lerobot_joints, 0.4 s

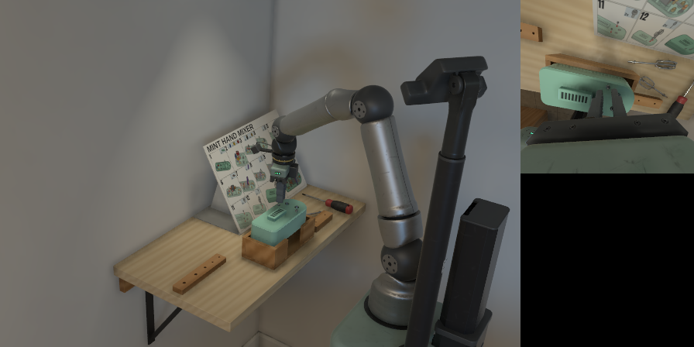R joints 19 20 0 105 0 55 144, 497 -155 148, 0 0 -100, 30 -95 0, 15. Torso joints 529. Base. Camera -376 1331 1080, 48 -75 -44, -83 -55 4
{"j1.pos": 18.7, "j2.pos": 19.6, "j3.pos": -0.1, "j4.pos": 104.8, "j5.pos": -0.1, "j6.pos": 55.4, "j7.pos": 143.7, "grip.pos": 14, "t1.pos": 528.6, "forward.pos": 0.0, "left.pos": 0.0, "turn_left.pos": 0.0}

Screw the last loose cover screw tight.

{"j1.pos": 27.1, "j2.pos": 17.8, "j3.pos": 9.2, "j4.pos": 106.9, "j5.pos": -3.4, "j6.pos": 55.3, "j7.pos": 102.5, "grip.pos": 14, "t1.pos": 528.3, "forward.pos": 0.0, "left.pos": -0.2, "turn_left.pos": 0.0}
